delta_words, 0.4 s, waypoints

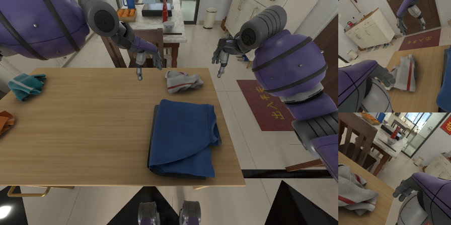R 207 299 452, 0 100 9, 0 -9 100, 72, tips 15 4 124, 22 90 125, 4 90 125, -12 91 122. L -74 283 401, 0 100 0, -70 0 -71, 83, tips 15 2 124, 21 -95 126, 4 -96 125, -13 -96 122. Base. Head 0 54. Camera 1215, 0 81 58, 100 0 0

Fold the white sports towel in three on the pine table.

R right 0 close 1t500500500i500499500m500500500r500500500 L right 0 close 1t500499500i500501500m500500500r501500500 B510486500
